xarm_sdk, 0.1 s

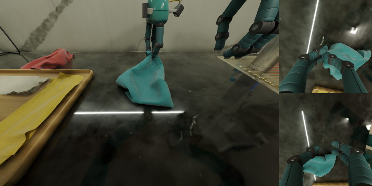R 409 -193 992, 1 -1 -100, -100 0 -1, 30, tips 0 -24 145, 12 23 146, -12 23 146. L 544 -52 932, 0 -1 -100, -97 -26 0, 0, tips 0 4 145, 12 -6 148, -12 -11 146. Base. Head 0 42. Camera 192 0 1052, 74 0 -67, 0 -100 0
right.set_servo_cartesian([409.2, -192.8, 991.6, -179.2, -0.5, -89.7])
right.set_gripper_position(201)
right.move_thumb(0.0, -23.9, 145.3)
right.move_index(11.5, 22.9, 146.5)
right.move_middle(-11.5, 23.2, 146.2)
left.set_servo_cartesian([543.8, -52.0, 932.4, 179.8, -0.8, -75.2])
left.set_gripper_position(0)
left.move_thumb(0.0, 3.8, 144.8)
left.move_index(11.5, -6.1, 147.8)
left.move_middle(-11.5, -10.9, 145.7)
base.move(0.0, 0.0, 0.0)
head.move(0.0, 42.1)

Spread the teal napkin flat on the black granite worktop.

right.set_servo_cartesian([410.2, -192.7, 991.6, -179.2, 0.5, -90.2])
right.set_gripper_position(202)
right.move_thumb(0.0, -24.0, 145.3)
right.move_index(11.5, 23.0, 146.4)
right.move_middle(-11.5, 23.3, 146.1)
left.set_servo_cartesian([541.8, -50.0, 949.4, 179.8, -0.8, -72.2])
left.move_thumb(0.0, -16.2, 132.6)
left.move_index(11.5, 14.0, 137.3)
left.move_middle(-11.5, 4.1, 139.1)
